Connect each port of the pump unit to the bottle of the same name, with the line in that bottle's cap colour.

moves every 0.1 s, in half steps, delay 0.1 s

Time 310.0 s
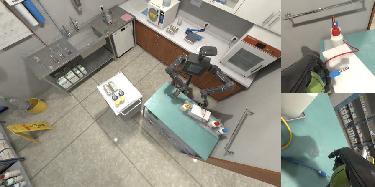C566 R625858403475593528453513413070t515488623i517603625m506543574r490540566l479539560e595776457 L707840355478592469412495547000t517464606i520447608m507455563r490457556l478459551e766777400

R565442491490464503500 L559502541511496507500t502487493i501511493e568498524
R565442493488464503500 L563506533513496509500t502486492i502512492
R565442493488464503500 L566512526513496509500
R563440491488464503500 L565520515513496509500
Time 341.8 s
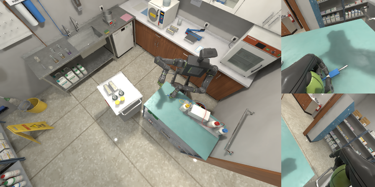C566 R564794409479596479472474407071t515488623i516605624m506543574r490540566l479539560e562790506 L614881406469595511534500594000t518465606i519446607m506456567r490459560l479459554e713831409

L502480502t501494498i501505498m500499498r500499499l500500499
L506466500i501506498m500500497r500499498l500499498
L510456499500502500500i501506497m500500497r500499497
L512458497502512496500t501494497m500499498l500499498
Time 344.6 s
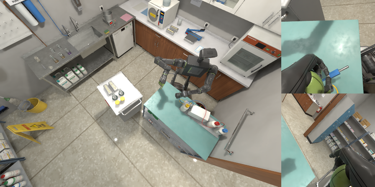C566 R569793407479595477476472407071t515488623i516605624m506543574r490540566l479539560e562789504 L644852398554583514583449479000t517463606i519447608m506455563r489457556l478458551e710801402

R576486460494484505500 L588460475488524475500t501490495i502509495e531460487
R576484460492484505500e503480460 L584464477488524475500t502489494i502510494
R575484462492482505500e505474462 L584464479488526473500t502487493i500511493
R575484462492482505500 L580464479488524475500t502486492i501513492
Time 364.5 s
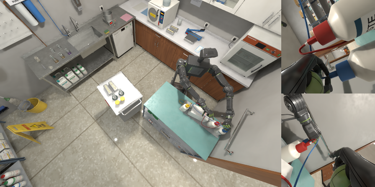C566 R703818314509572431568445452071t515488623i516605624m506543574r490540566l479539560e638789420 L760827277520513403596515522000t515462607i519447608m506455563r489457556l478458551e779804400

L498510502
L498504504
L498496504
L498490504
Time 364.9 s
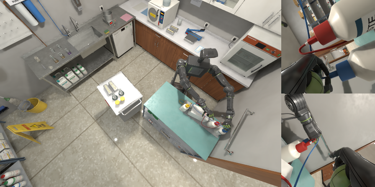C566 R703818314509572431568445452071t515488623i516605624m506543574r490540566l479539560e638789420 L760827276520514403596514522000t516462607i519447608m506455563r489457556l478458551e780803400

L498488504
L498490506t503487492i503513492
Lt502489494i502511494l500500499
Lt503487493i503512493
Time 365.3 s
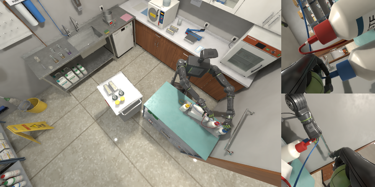C566 R703818313509572431568445452071t515488623i516605624m506543574r490540566l479539560e637788420 L760827276521514403597513522000t517463607i519447608m506455563r489457556l478458551e781802401

Lt503486491i503513491
Lt503485491i503514491
hold
hold
hold
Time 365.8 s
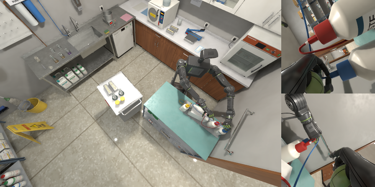C566 R703818313509572431568445452071t515488623i516605624m506543574r490540566l479539560e637788420 L760827276521514403597513522000t517463607i519447608m506455563r489457556l478458550e782802401

Lt502488493i502510493m500500501r500501501l501500501
Lt501499497i500498497m500501505r500501502l501502503
Lt500509500i498487499m500501510r500502505l501502507
Lt500511499i498485500m500499508r500502509l501502507
Lt499511501i498487501m500500504
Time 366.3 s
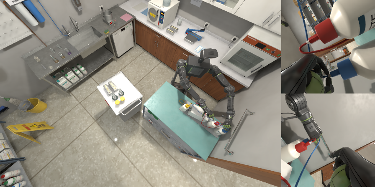C566 R703818313509572431568445452071t515488623i516605624m506543574r490540566l479539560e637788420 L760826276521513403597514522004t518467606i518439607m507457570r490459560l478460555e782802401

Li499495500m499500505
Lt500502500i500499500m499500505r500500502l500500501
Lm500500504
L498498506
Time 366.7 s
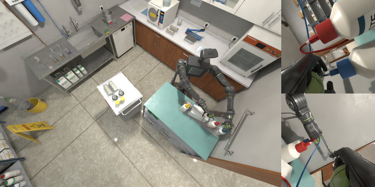C566 R703818313509572431568445452071t515488623i516605624m506543574r490540566l479539560e637788420 L760826276521514403597513522016t517475606i517431607m506457576r490460566l478461559e782802401

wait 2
Lm500499500
Lm500499499
hold
L497496510m500500499
L497494514r501500500
L498490522m500500499
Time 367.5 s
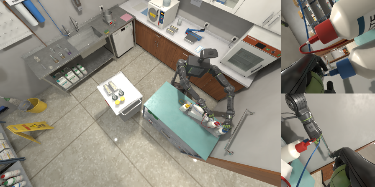C566 R703818313509572431568445452071t515488623i516605624m506543574r490540566l479539560e637788420 L760826277520514403597513522016t517475606i517431607m506456575r490460566l478461559e782802401

L499486532
L507480539
L512474543r499500500
L516470546
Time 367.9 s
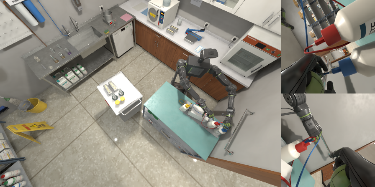C566 R703818313509572431568445452071t515488623i516605624m506543574r490540566l479539560e637788420 L761824282521514403597513522016t517475606i517431607m506456574r491460566l478461559e790802406

L520468546
L517472540
L510476529i499500501
L502484518
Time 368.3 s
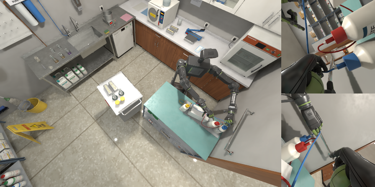C566 R703818313509572431568445452071t515488623i516605624m506543574r490540566l479539560e637788420 L766819290521514403597513523016t517475606i518432607m506456574r490460566l478461559e800801413

hold
hold
Li499498501
L498494504
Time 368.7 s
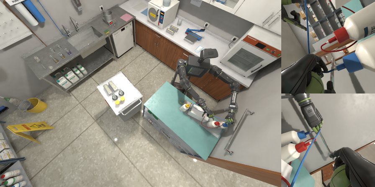C566 R703818313509572431568445452071t515488623i516605624m506543574r490540566l479539560e637788420 L766818292521514403597513522016t517475606i518433607m506456574r490460566l478461559e802801415

hold
Li499498500
hold
hold
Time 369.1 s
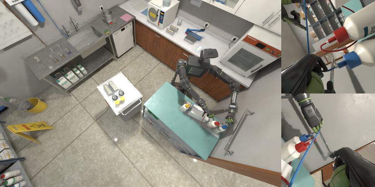C566 R703818313509572431568445452071t515488623i516605624m506543574r490540566l479539560e637788420 L766818292521514403597513522017t517475606i517431608m506456574r490460566l478461559e802801415

Li499500500
hold
hold
Lm500501500
Li499501500
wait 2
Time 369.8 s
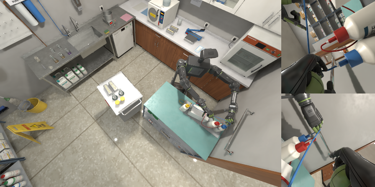C566 R703818313509572431568445452071t515488623i516605624m506543574r490540566l479539560e637788420 L766818292521514403597513522016t517475606i517431608m506457574r490460566l478461559e802801415

Lm500499500
hold
hold
Lm501499501
hold
hold
hold
hold
Lm499500500
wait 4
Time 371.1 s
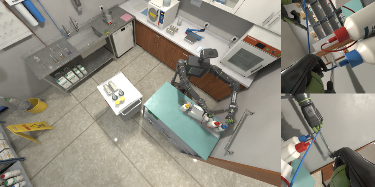C566 R703818313509572431568445452071t515488623i516605624m506543574r490540566l479539560e637788420 L766818292521514403597513522016t517475606i517431608m506456574r490460566l478461559e802801415

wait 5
Lm501500501
hold
hold
hold
hold
Li499501499
Lm499500500
hold
hold
Lm500500499
hold
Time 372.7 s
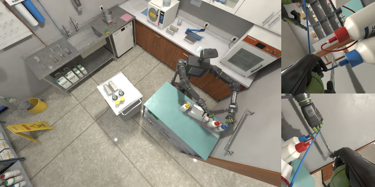C566 R703818313509572431568445452071t515488623i516605624m506543574r490540566l479539560e637788420 L766818292521514403597513522016t517475606i517432607m506457574r490460566l478461559e802801415

Li499500500
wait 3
Lm501500501
hold
Li499501500
Lt499503500i499498500m500499500
L496498504500502500500
L494500503500506500500i499498500
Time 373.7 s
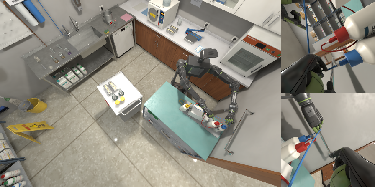C566 R703818313509572431568445452071t515488623i516605624m506543574r490540566l479539560e637788420 L766818292521514403597513522017t517476606i517430608m507457574r490460566l478461559e802801415

L490504501502510500500i499499500
L486508499506514500500i499499500
L484510497508518499500
L484512497508518499500i500501500
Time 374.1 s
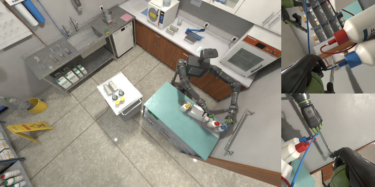C566 R703818314509572431568445452071t515488623i516605624m506543574r490540566l479539560e637788420 L764819291513515402598513515021t516478606i517428608m506456574r490460566l478461559e800796413

L484514495508518499500i500501500
L486516495506520499500
L488514495504516498500
L490516495504510498500
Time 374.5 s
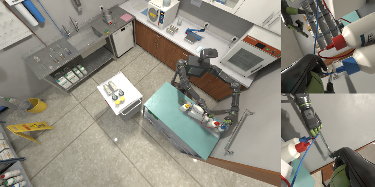C566 R703818314509572431568445452071t515488623i516605624m506543574r490540566l479539560e637789420 L761823289499520402599511501021t516478606i517429608m506456574r490460566l478461559e793792408

L492514495502506498500
L494516498500504498500i500499500
L494516498
L496516496500502500500
